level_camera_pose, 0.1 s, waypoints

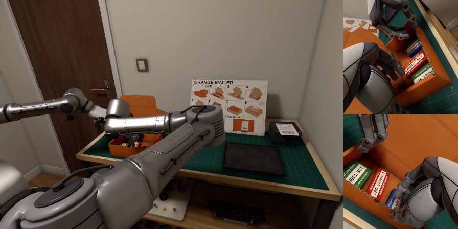R -206 472 776, 1 100 1, 25 -1 97, 18, tips 16 33 134, 25 68 135, 6 67 135, -11 68 131. L -342 456 860, 6 96 28, -100 3 9, 72, tips 10 -1 134, 25 -89 135, 6 -88 135, -11 -89 131. Base. Camera 1419, -3 41 91, 100 7 0
R448618444501600501525499597018t500500500i500500500m500500500r500500500 L414614465506596528400503509072t500500500i500500500m500500500r500500500 B500500500

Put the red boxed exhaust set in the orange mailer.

R449619444501600501524499597017 L418616466507595530402501521055t501491500i500511500m500511500r500511500
